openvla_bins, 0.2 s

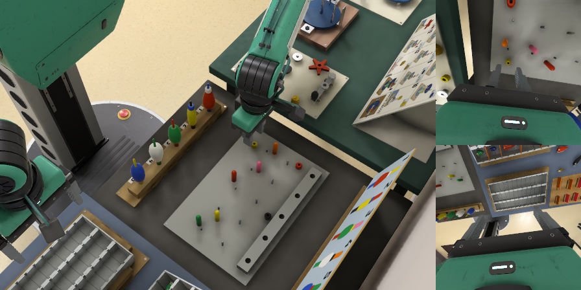R -262 124 791, 1 52 85, -61 68 -41, 110. L 81 -24 1176, 1 52 85, -61 68 -40, 32. Base. Camera 1797, -2 -53 -85

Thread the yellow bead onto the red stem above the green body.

128 128 128 128 128 128 255 131 133 135 128 128 128 74 128 128 128
